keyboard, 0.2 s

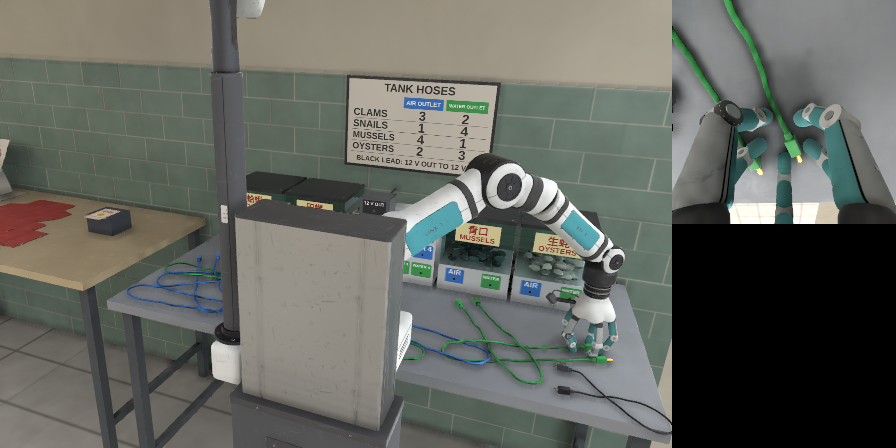R 657 737 1166, 1 100 1, 96 -1 27, 50, tips 0 -35 146, 30 -10 147, 19 27 147, -18 26 147, -28 -9 146. Base. Camera 751, 1 34 94, 100 -2 0

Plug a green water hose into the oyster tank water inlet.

> x25 thumb 0 16 -5 index -18 5 -8 middle -11 -17 -8 ring 9 -13 -8 little 19 6 -8
